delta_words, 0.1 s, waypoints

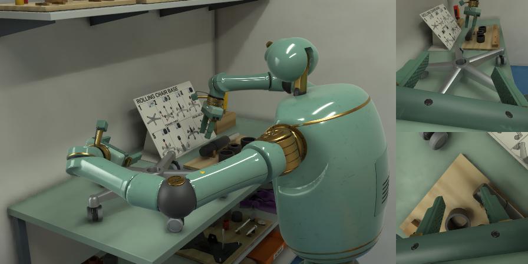R 19 606 1869, -29 95 -6, -32 -4 95, 57. L -227 473 1327, 33 16 93, 86 34 -37, 100. Base. Camera 750, -1 31 95, 100 2 0

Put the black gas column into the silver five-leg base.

R right 23 down 4 away 40 tipaway 1 ccw 9 tipleft 2 open 3 L right 0 tipaway 0 B500500500
